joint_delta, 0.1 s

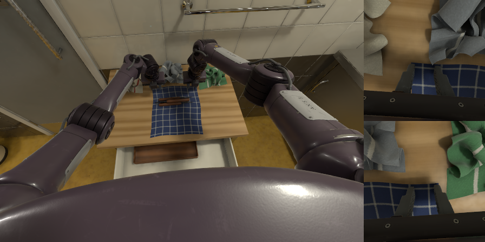R joints 70 9 -83 33 -60 -19 107, 680 -126 144, 26 0 -97, 0 -100 0, 34. L joints 54 -1 -32 32 -41 -60 63, 689 74 143, 26 0 -97, -1 -100 0, 34. Torso joints 770. Base. Camera 122 -7 787, 47 -5 -88, -11 -99 0

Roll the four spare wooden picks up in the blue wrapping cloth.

R500497500495501501498500 L501499500497502501498500 B500500500
